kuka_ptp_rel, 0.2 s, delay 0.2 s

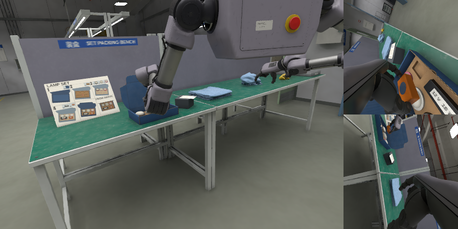R joints -35 62 130 8 -23 0, 436 -360 201, 62 -23 -75, 56 79 22, 56, tips 15 -2 124, 25 95 126, 5 43 74, -11 40 66, -27 37 59. L joints 13 20 103 39 -74 -69, 563 334 119, 44 25 -86, -43 90 5, 40, tips 14 -10 124, 24 -85 126, 5 -45 63, -12 -42 56, -28 -40 51. Torso joints 499. Base. Camera -589 382 410, 93 -13 -33, -16 -98 -7

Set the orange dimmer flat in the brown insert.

R: PTP_REL {A1 0.13, A2 -0.13, A3 0.05, A4 0.32, A5 -0.12, A6 -0.38}
R: GRIP(56.3)
L: PTP_REL {A1 0.32, A2 -2.92, A3 -0.62, A4 -1.35, A5 -0.09, A6 0.47}
L: GRIP(25.1)
